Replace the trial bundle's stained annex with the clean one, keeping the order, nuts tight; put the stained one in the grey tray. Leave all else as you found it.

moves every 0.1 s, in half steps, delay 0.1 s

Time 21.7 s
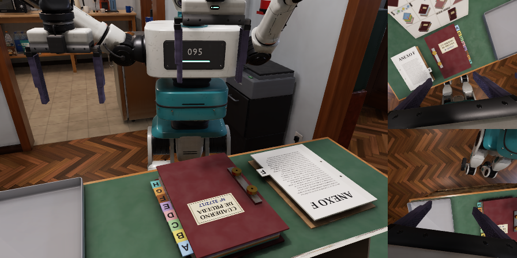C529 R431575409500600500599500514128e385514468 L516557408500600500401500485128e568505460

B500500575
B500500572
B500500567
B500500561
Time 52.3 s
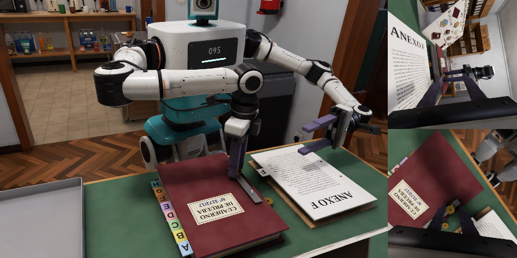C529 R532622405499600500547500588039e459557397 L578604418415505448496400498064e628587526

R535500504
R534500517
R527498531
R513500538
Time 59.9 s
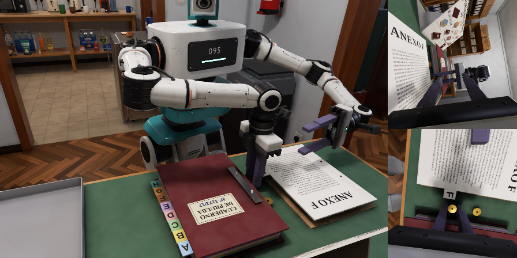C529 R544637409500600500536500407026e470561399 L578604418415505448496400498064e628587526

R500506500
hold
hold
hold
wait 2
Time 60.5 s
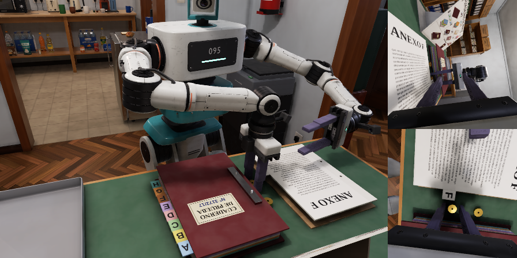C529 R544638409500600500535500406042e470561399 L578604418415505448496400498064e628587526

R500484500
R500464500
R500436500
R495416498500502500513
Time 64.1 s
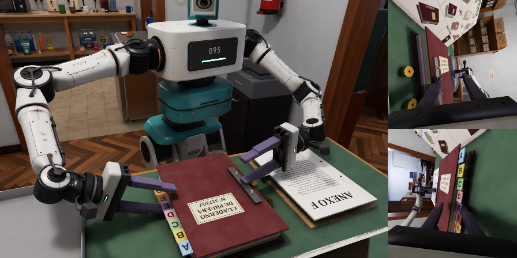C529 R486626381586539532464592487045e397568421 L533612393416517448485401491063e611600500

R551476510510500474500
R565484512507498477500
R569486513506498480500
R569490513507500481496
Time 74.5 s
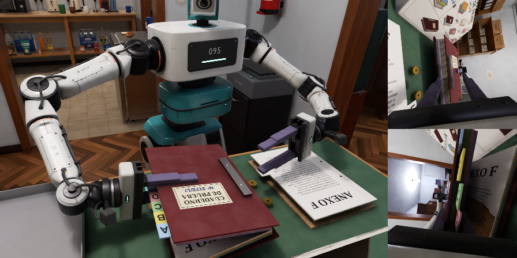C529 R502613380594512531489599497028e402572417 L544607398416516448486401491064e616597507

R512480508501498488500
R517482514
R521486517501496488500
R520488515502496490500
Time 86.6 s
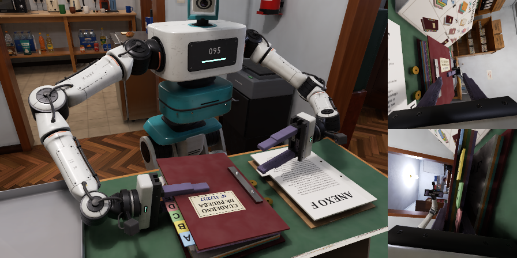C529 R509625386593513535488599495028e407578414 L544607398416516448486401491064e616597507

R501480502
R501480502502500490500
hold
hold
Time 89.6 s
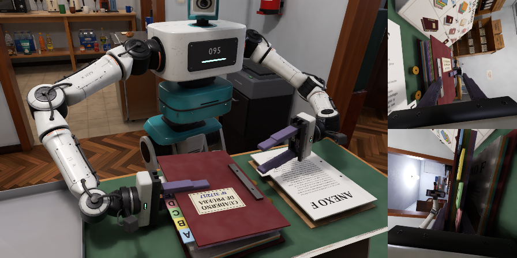C529 R509622386593512535489599496028e406577415 L544607398416516448486401491064e616597507

R501466502502498490500 L500498504
R502460504503500488500 L498498514494500507500e499512513
R502454504504500485500 L494496525490500516500
R502448504506500484500 L492496530489500518500
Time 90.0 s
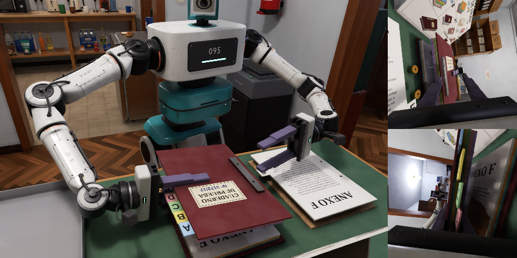C529 R509616386593508535493600496028e405576415 L543606401415510447492400495064e616600510

R501444502506500484500 L494496527490500516500
R500452500505500487500 L497496517493500510500
R500464500501500488500
hold
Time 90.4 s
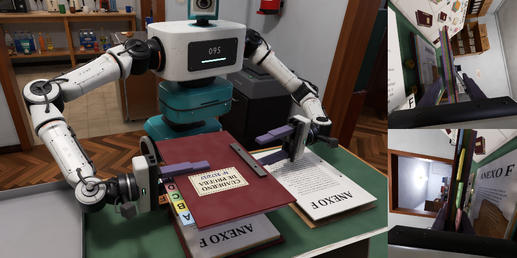C529 R509608387593502536499600499028e404575416 L543606404415501447499400500064e614606514

R500488500
R500490500502500495500
hold
R501490502
hold
L498500501
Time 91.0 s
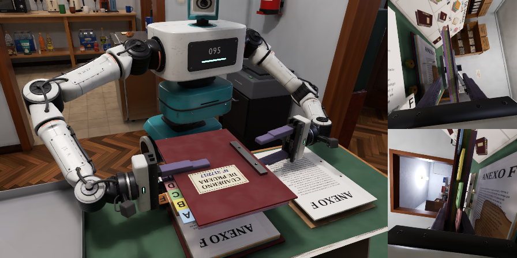C529 R509607387593501536499600499028e404575416 L543606404415501447499400500064e614606514

hold
hold
hold
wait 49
L489498496
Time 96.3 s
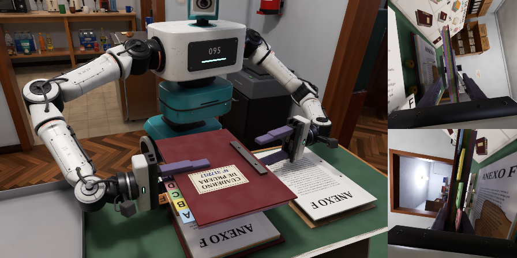C529 R509607387593501535499600499028e404575416 L543606404415501447499400500064e614606514

L475498487
L455498474
L442498465
L432498461e471500450
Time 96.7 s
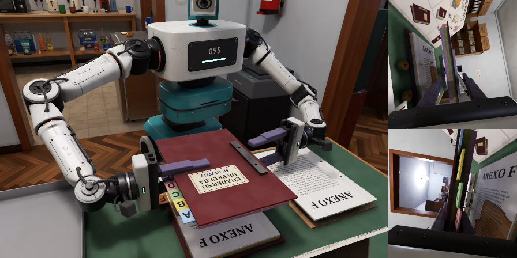C529 R509607387593501535499600499028e404575416 L535606400415501447499400500064e611606510

L431500459500498500500e468498449
L433500458e462500451
L437498463e461500454
L452498471e469498466
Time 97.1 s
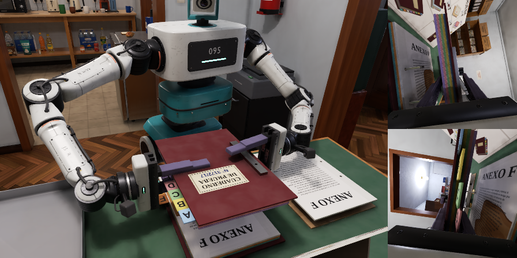C529 R509607387593501535499600499028e404574416 L518606389415500447500400500064e601607496

L469500481e479498477
L485500491e491498489
L496498500
hold
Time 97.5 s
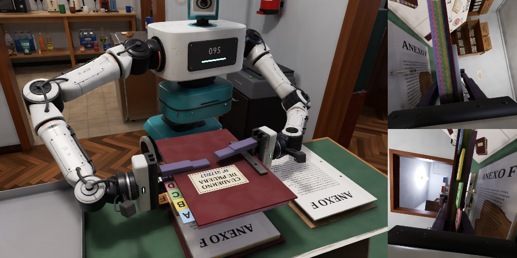C529 R509607387593501535499600499028e404574416 L514606386415500447500400500064e598606493

L501498502500500500460
L499498503500500500460
L499498503500500500460
hold
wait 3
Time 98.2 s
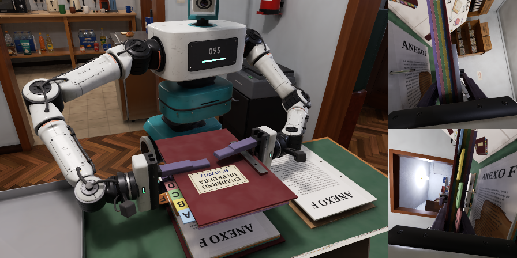C529 R509607387593501535499600499028e404574416 L514606386415501447500400500064e599606493

L500498500498500501460
L500498500498500501463
hold
L501500502
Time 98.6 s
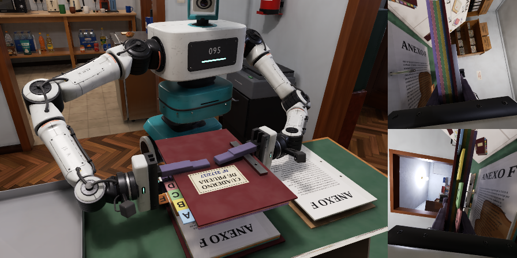C529 R509607386594501535499600499028e404574416 L514606386415500447500400501036e598607493

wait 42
R499490503501500493533
hold
hold
R501490502
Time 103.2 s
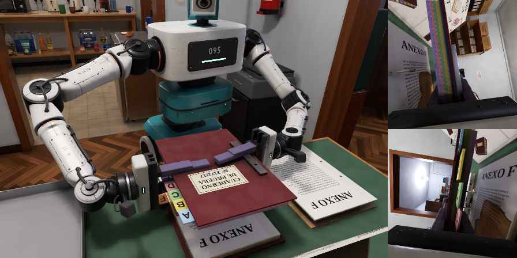C529 R509606387594500535500600499044e404574416 L514607387415500447500400500036e598607493

hold
hold
hold
R488504499 L507482506
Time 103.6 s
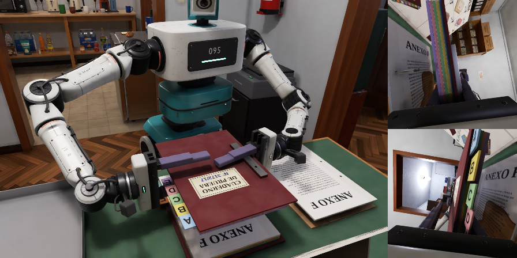C529 R510605387593498535502600499061e404575416 L515608386416502447498400499037e599606493

R477502493 L520482511
R466500487 L546484519
R458500486 L565486528498500505500
R457500487498498501500 L581486534
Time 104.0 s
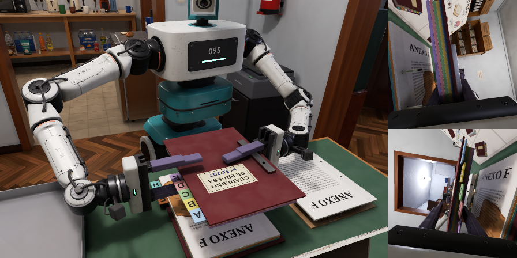C529 R504606384594498535502600500061e403574417 L522606389415501447499400499037e602606496

R457500487497496503500 L584484541e540498550
R462502493490490507500e504488494 L587482546497500503500e540494554
R470506502481484511500 L584482550496500506500
R478506505475480513500 L582484555e524508562
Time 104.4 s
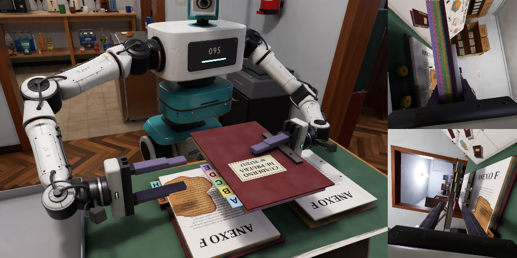C529 R494606382591506542498600492061e403572416 L543604400415500447500400500037e612606510

R482510508474476516500 L580486556e524504562
R482510513469472518500 L578482557
R481512515462466522500 L579482559
R480514514459462525500 L579484559e513500553
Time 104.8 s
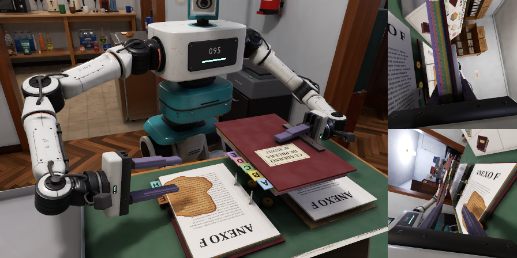C529 R490609384578530556488593466061e407570413 L561603412415500447501400500037e618605524

R482514513457462526500 L581484558e510500550
R480514514455462527500 L580486556e510496546
R480514514455460527500 L580484556e506498543
R480514509455460527500 L581484558e507494539
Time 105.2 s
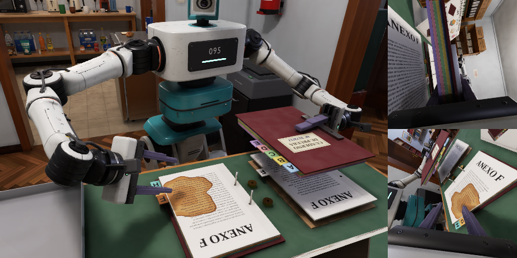C529 R486612387551563559486574434061e410565410 L579601425415499447501400500037e620604534

R481514506455460527500 L583484557e502496534
R481512506455462527500 L575484554e502496528
R481510506457462526500 L568486548e506492524
R481510502457460526500 L552486538e504496514
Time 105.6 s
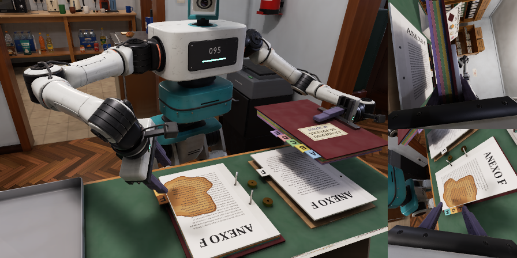C529 R482615388519588543498544410061e412561408 L595600437415499447501400500037e621602541

R482508499457460526500 L536488526e496506506
R483508501456462524500 L517490514e494508501
R485510500455462522491 Le497506497
R492520501460464514500 L500492500
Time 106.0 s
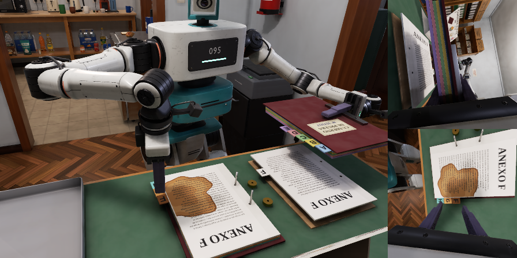C529 R479617388495598517517517403061e414558407 L600599440415499447501400500037e621602542

R502534504470468501500
R509538505486480489500
R511534506501494482500
R508522503505500487500
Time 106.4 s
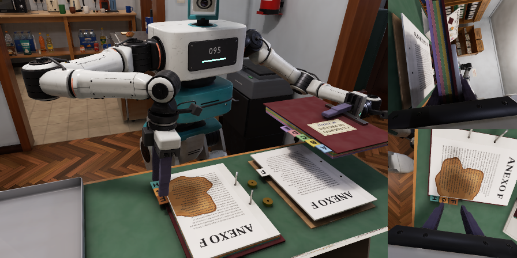C529 R480625389497600498536499407052e410560410 L601599440415499447501400500037e621603542

hold
hold
R499498503
hold
hold
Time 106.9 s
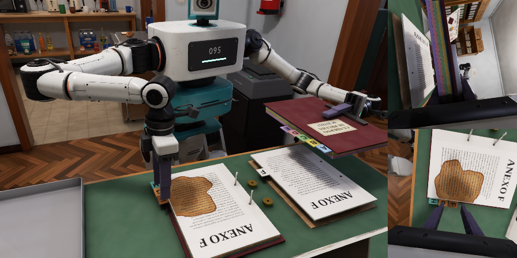C529 R481626389499600499536499407052e409560411 L601599440415499447501400500037e621603542

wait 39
R500508500
R499518498
R499526498501500497500
R499530498
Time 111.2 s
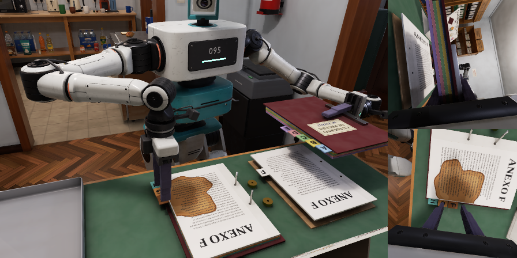C529 R481628389499600499535499407052e409561410 L601599440415499447501400500037e621603542

R497528499
R499520498
R500510500
hold
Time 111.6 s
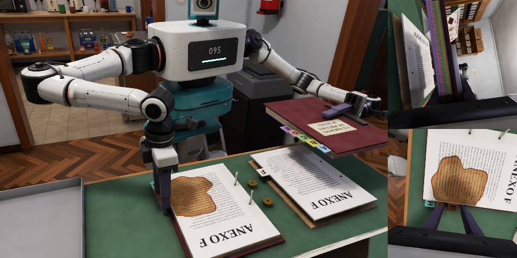C529 R481634388500600500535500407052e409563411 L601599440415499447501400500037e621602542

hold
R498500501502500499460
R498500501502500499460
R498500501499500498460
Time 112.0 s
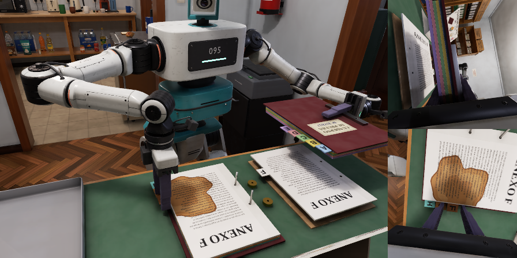C529 R481634388500600500536500407048e409563411 L601599440415499447501400500037e621603542

R498500501499500498460
R500500500500500500490
R500500500500500500490
R500500500500500500490
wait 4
R498500501
hold
hold
R501498502
hold
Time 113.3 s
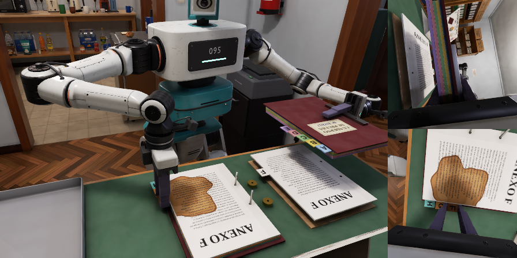C529 R481634388500600500536500407034e409563411 L601599440415499447501400500037e621603542

R501494502
R501490502
R501484502499500498500
R500476500
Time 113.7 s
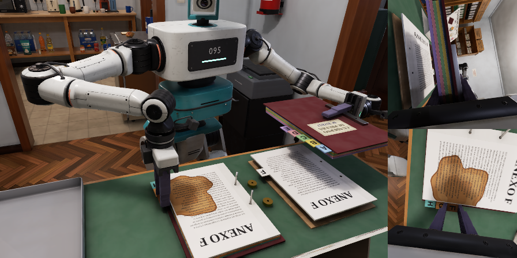C529 R481633388499600500536501407034e409562410 L601599440415499447501400500037e621603542

R498466501
R499460503
R500460500
R498462501
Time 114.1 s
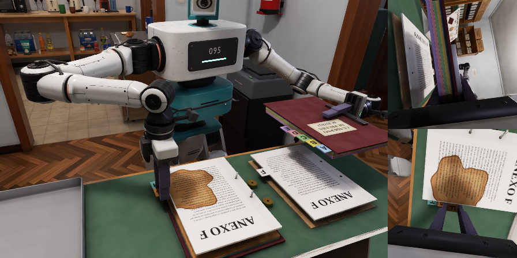C529 R481626388500600500536500407034e409561411 L601599440415499447501400500037e621603542

R500460500
R501464502
R499472503
R500482500
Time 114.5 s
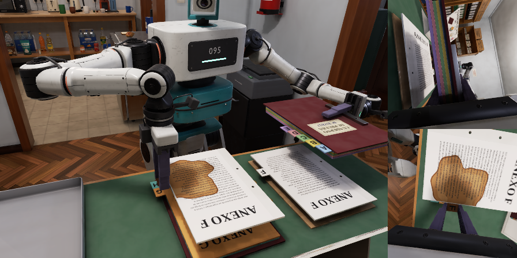C529 R481618389500600500536500407034e409559410 L601599440415499447501400500037e621603542

R500490500
hold
hold
hold
